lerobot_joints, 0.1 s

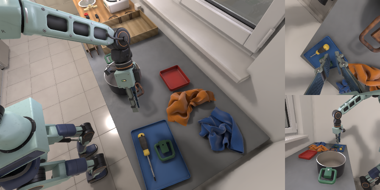R joints 18 32 20 98 -40 64 55, 510 -144 151, -10 -42 -90, 54 74 -40, 17. Torso joints 330. Base. Camera 436 -413 680, 20 49 -85, 87 -49 -7
{"j1.pos": 17.6, "j2.pos": 32.2, "j3.pos": 19.6, "j4.pos": 97.9, "j5.pos": -39.8, "j6.pos": 64.3, "j7.pos": 55.4, "grip.pos": 13, "t1.pos": 329.6, "forward.pos": 0.0, "left.pos": 0.0, "turn_left.pos": 0.0}

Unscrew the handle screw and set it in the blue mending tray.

{"j1.pos": 15.0, "j2.pos": 31.4, "j3.pos": 16.6, "j4.pos": 96.7, "j5.pos": -32.9, "j6.pos": 62.3, "j7.pos": 75.4, "grip.pos": 13, "t1.pos": 329.5, "forward.pos": 0.1, "left.pos": 0.0, "turn_left.pos": 0.0}
